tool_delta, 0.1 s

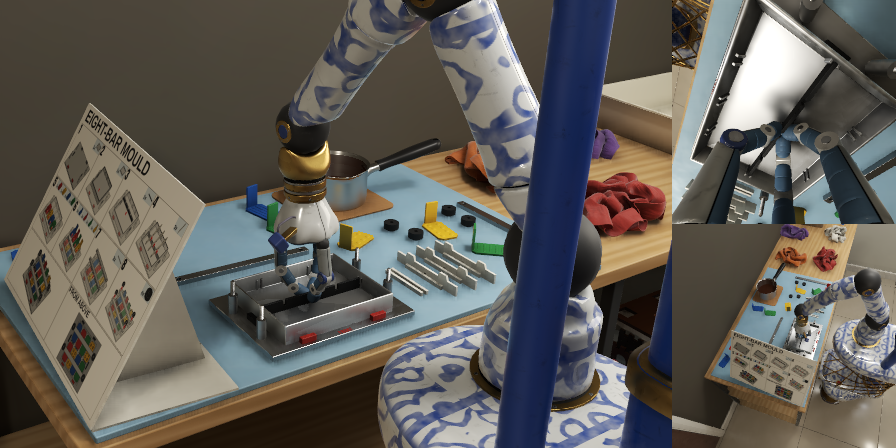R -15 659 1213, 6 100 -2, -60 5 80, 1, tips 0 -10 147, 4 4 145, -8 4 144. Base. Camera 701, 2 41 91, 100 -4 0

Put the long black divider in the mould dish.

R501501503500500500499t500499500i501501500m499501500 B500500500
